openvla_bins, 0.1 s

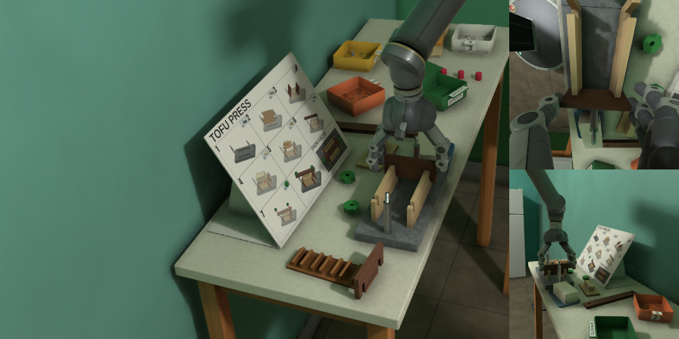R 352 -20 1612, 17 77 61, -89 -14 43, 114, tips 0 -67 180, 30 78 178, 0 70 180, -30 79 178. Base. Camera 1015, -12 -82 -55

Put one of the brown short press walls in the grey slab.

128 129 128 129 128 128 165 128 128 128 128 128 128 128 128 128 128 128 128 128 128 128
